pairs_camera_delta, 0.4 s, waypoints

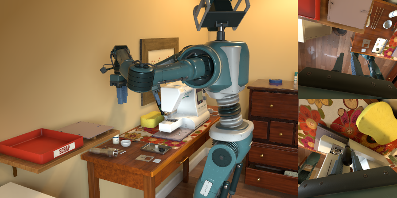R 62 22 1958, 35 92 19, -21 -13 97, 25. L -115 8 1325, 1 98 21, 51 -19 84, 23. Base. Camera 1382, -2 -98 -21

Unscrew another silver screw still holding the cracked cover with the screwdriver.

R: position x=+2 y=+4 z=+1 rotation rx=+0.0 ry=+0.0 rz=+0.0 grip=-25 | L: position x=+0 y=+0 z=+0 rotation rx=-0.1 ry=-0.2 rz=-0.2 | base forward=+0 left=+0 turn_left=+0.0
